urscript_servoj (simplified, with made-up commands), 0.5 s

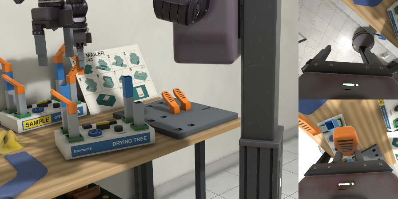R joints 113 21 -123 74 -73 27 -70, 582 -157 303, -1 0 -100, 52 -86 -1, 34. L joints 14 135 -5 126 -70 42 126, 335 388 433, 0 0 -100, 0 -100 0, 110. Torso joints 826. Base. Camera -279 1340 616, 36 -90 -26, -93 -36 -4
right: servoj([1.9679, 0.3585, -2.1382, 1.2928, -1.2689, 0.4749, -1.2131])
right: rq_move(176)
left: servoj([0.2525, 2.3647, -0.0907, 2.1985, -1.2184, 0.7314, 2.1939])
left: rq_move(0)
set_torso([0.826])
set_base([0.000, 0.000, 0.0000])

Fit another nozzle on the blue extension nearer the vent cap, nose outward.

right: servoj([1.9490, 0.0789, -2.1658, 1.0335, -1.2676, 0.6023, -1.3808])
right: rq_move(255)
left: servoj([0.2527, 2.3647, -0.0870, 2.2018, -1.2186, 0.7327, 2.1985])
set_base([0.000, 0.000, 0.0005])
